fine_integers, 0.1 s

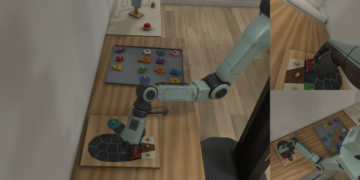R 609 322 53, 1 1 -100, 43 90 2, 0, tips 19 42 148, 21 70 150, 8 53 86, -13 49 76. Base. Camera 586 976 1046, 3 -72 -70, -100 -5 1
60940,32223,5281,6888,30587,233,11,1935,4242,14842,2134,7046,15020,835,5282,8575,-1331,4898,7594,0,0,0

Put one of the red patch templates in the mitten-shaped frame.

60929,32470,4849,6830,30609,325,0,1951,4429,14781,2138,6854,14933,832,5282,8565,-1334,4895,7645,1,0,-4
